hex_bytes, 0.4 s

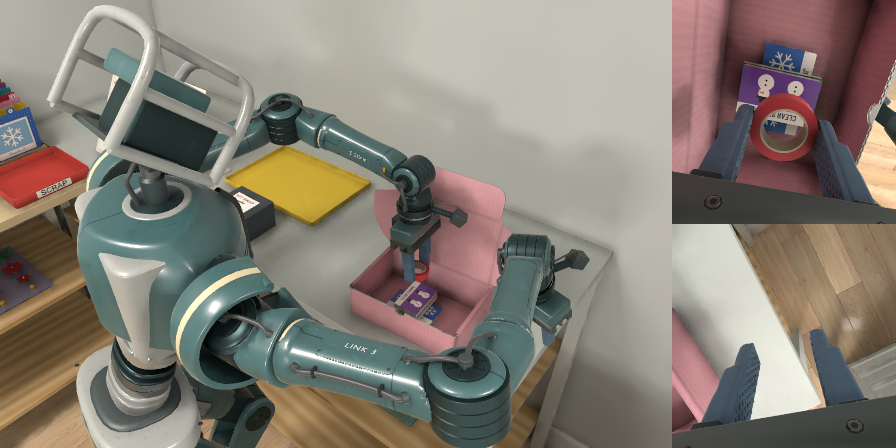R 327 740 684, 28 94 18, 56 -1 -83, 40. L 146 762 871, 8 99 -7, -61 -1 -80, 46. Base. Camera 882, -1 60 80, 100 2 0

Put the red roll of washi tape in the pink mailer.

800800800800800800A1C7EC7F78EC8008008009C6800800800
